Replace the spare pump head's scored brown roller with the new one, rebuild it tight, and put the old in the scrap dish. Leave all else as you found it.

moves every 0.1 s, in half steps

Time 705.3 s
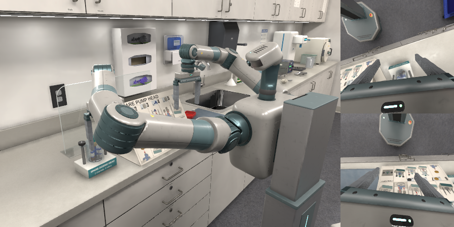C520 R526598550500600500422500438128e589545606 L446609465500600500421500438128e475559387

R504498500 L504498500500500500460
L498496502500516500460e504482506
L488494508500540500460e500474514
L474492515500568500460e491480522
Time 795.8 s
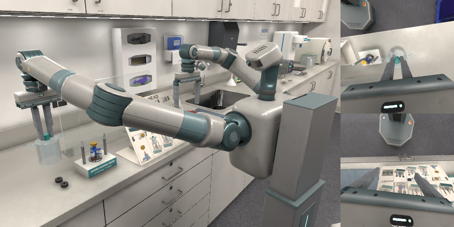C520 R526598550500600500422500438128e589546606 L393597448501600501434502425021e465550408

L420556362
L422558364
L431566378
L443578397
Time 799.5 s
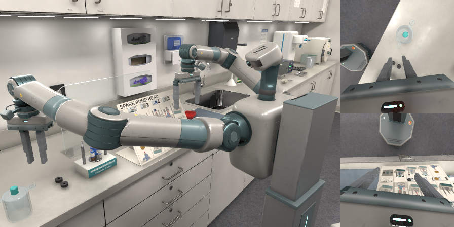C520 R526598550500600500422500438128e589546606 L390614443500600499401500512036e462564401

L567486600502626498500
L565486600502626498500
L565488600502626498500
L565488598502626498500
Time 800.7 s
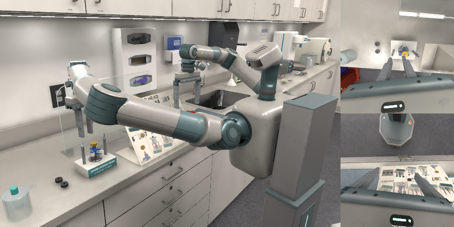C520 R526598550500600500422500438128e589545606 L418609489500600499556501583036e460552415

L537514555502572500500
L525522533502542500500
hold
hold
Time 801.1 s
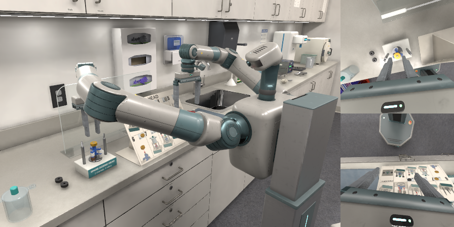C520 R526598550500600500422500438128e589545605 L422612494500600500574501567036e459552418

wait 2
L502498500500500500500
hold
L502510498500496500500
L502530498500488500500
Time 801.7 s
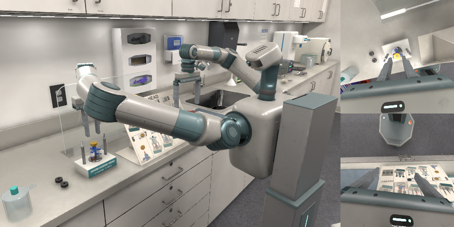C520 R526598550500600500422500438128e589545606 L421613495500600500574500567036e459552419

L502550498500484500500
L502560498
L502554500
L502540500
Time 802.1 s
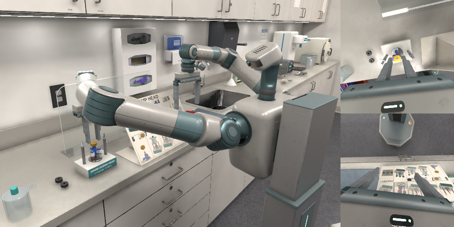C520 R526598550500600500422500438128e589545606 L421620494500600500570500571036e458555418

L502524500500498500486
L504512500
hold
hold
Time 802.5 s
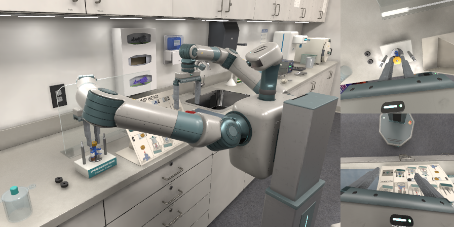C520 R526598550500600500422500438128e589545606 L421624495500600500569500572028e458556418

hold
hold
L502502498500454500490
L502502498500408500500e500496504
L502502498500368500500
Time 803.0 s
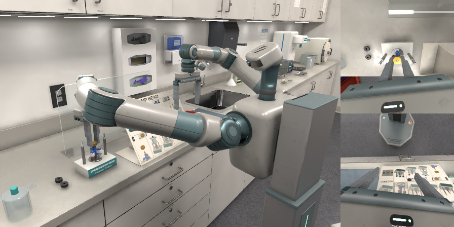C520 R526598550500600500422500438128e589546605 L421624495500600500548500588028e458555418

L504502498500352500500
L504502498500346500500
L504502500500346500500
L504502500500346500500
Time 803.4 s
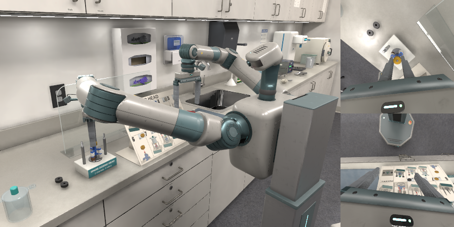C520 R526598550500600500422500438128e589546605 L421624494500600500469500595028e459553418

L504502500500346500500
L502502500500344500500
L502502500500344500500
L502502500500344500500
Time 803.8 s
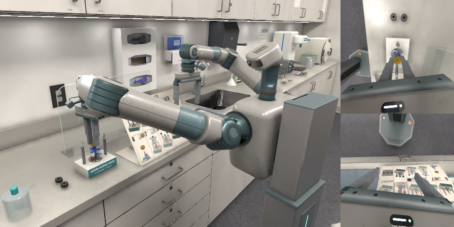C520 R527598550500600500422500438128e589546606 L421624494500600500409500541028e461548419

L502502500500344500500
L502502500500344500500
L502502500498346500500
L500502502498346500500
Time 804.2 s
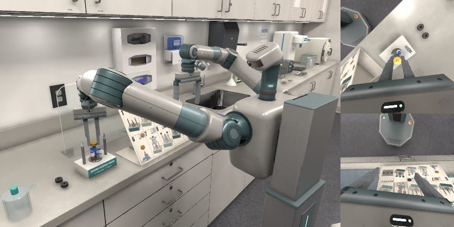C520 R527598550500600500422500438128e589546606 L422624494500600501405500470028e463542421

L500502502498346500500
L500502502500344502500
L500502500500344502500
L500502500500344502500
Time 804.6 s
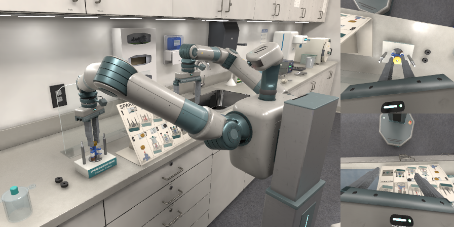C520 R527598550500600500422500438128e589546605 L422624494501600500467500405028e466535425

L498502500500344502500
L498500500500344502500e527442551
L498500500498344502500
L498500500498346502500
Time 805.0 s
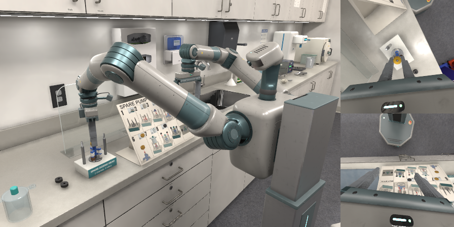C520 R527598550500600500422500438128e588545605 L422624495500600500548500412028e470527431

L498500500498346502500
L498500498498350502500e523464551
L500500498500356500500e513480536
L500500498500390500500e502494518
